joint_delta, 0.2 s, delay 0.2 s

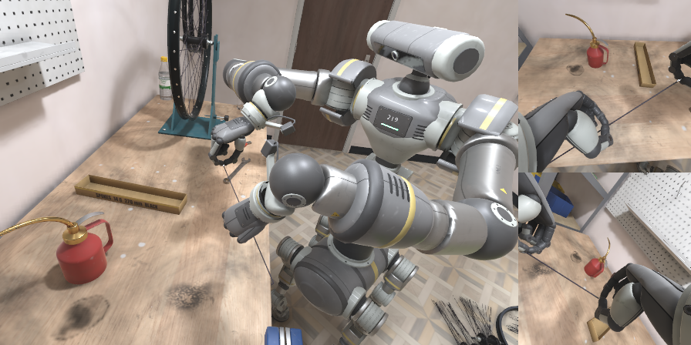R joints 104 51 -81 122 -133 95 -99, 605 -186 1087, 15 -9 -98, 95 -26 17, 0, tips 15 31 90, 17 43 92, 6 37 55, -8 35 49, -18 35 44. L joints 95 16 -70 67 94 -79 39, 645 -54 1046, -58 -32 -75, -79 42 44, 0, tips 14 -33 90, 16 -43 91, 6 -37 57, -8 -34 51, -18 -34 47. Torso joints 223. Camera 938 215 1413, -64 -55 -54, -71 69 13

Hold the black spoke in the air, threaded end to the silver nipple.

R499504500501499498499500t501504498i500497498m500500500r500500500l500500500 Lt500498499i500503498m500500500r500500500l500500500
